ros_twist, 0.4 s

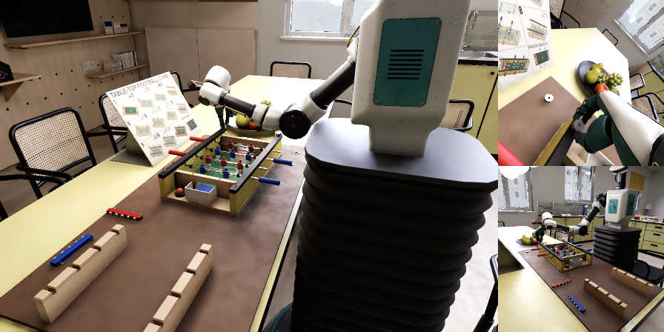R 550 -358 867, 0 0 -100, 14 -99 0, 15, tips 10 31 123, 26 59 125, 5 62 125, -10 41 58, -22 41 52. Base. Camera 77 760 1286, 28 -85 -45, -95 -31 0

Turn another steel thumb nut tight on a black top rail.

twist: {linear: {x: -0.001, y: -0.001, z: 0.000}, angular: {x: 0.00, y: -0.01, z: -0.45}}
gripper: {position: 0.000}
thumb: {thumb_x: 0.003, thumb_y: 0.001, thumb_z: 0.000}
index: {index_x: 0.000, index_y: 0.000, index_z: 0.000}
middle: {middle_x: 0.000, middle_y: 0.000, middle_z: 0.000}
ring: {ring_x: 0.000, ring_y: 0.000, ring_z: 0.000}
little: {little_x: 0.000, little_y: 0.000, little_z: 0.000}
cmd_vel: {linear: {x: 0.000, y: 0.000}, angular: {z: 0.000}}
